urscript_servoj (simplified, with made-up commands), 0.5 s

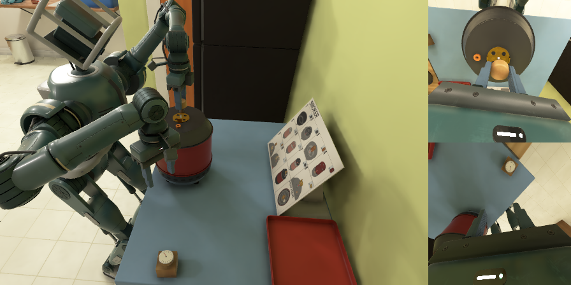R joints 122 57 -95 100 -69 108 -105, 422 -293 304, 0 0 -100, -50 -87 0, 58. L joints 140 17 -109 96 -43 86 70, 368 25 332, 0 1 -100, -1 100 1, 36. Torso joints 344. Base. Camera 660 -734 803, -17 76 -62, 97 24 2
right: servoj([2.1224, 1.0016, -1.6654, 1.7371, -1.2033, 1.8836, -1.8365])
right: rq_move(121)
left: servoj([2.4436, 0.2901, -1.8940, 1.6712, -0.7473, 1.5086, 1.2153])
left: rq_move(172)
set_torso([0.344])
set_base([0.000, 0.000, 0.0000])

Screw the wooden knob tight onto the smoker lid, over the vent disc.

left: servoj([2.4378, 0.2895, -1.8965, 1.6818, -0.7534, 1.4960, 1.2205])
left: rq_move(254)
set_base([0.000, 0.000, -0.0001])
